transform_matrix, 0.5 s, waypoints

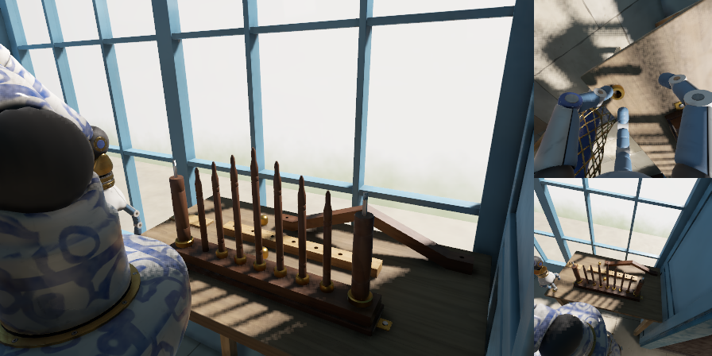R 334 333 44, 4 0 -100, 50 -86 2, 59, tips 0 -25 147, 55 32 147, -20 12 146. Base. Camera -115 -400 473, 79 51 -34, 53 -85 -4
matrix: 0.862 0.505 0.036 0.334 0.505 -0.863 -0.003 0.333 0.030 0.020 -0.999 0.044; gripper: 0.059; thumb: 0.000 -0.025 0.147; index: 0.055 0.032 0.147; middle: -0.020 0.012 0.146
base: 0.000 0.000 0.000

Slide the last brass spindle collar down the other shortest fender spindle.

matrix: 0.863 0.505 0.036 0.335 0.505 -0.863 -0.003 0.333 0.029 0.021 -0.999 0.019; gripper: 0.053; thumb: 0.000 -0.031 0.147; index: 0.036 0.021 0.147; middle: -0.026 0.015 0.147
